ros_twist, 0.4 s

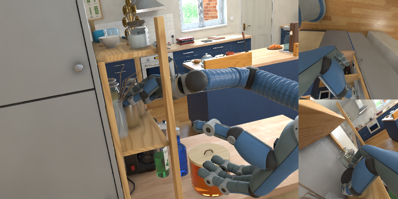R 652 -736 124, 90 -21 -37, -23 -97 -1, 48, tips 25 25 198, 27 128 200, 11 70 105, -19 66 93. L 552 -191 147, 57 -82 3, 10 10 99, 104, tips 27 -10 198, 37 -140 200, 7 -140 200, -22 -142 194. Camera 760 303 480, -17 -92 -34, -96 23 -13

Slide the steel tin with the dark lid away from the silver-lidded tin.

right_twist: {linear: {x: -0.056, y: 0.088, z: 0.001}, angular: {x: -0.01, y: 0.01, z: 0.55}}
right_gripper: {position: 0.034}
right_thumb: {thumb_x: 0.000, thumb_y: 0.000, thumb_z: 0.000}
right_index: {index_x: 0.000, index_y: 0.000, index_z: 0.000}
right_middle: {middle_x: 0.000, middle_y: 0.006, middle_z: -0.007}
right_ring: {ring_x: 0.000, ring_y: 0.005, ring_z: -0.005}
left_twist: {linear: {x: -0.012, y: -0.057, z: -0.004}, angular: {x: -0.33, y: 0.63, z: 0.02}}
left_gripper: {position: 0.105}
left_thumb: {thumb_x: 0.000, thumb_y: 0.000, thumb_z: 0.000}
left_index: {index_x: 0.000, index_y: 0.000, index_z: 0.000}
left_middle: {middle_x: 0.000, middle_y: 0.000, middle_z: 0.000}
left_ring: {ring_x: 0.000, ring_y: 0.000, ring_z: 0.000}
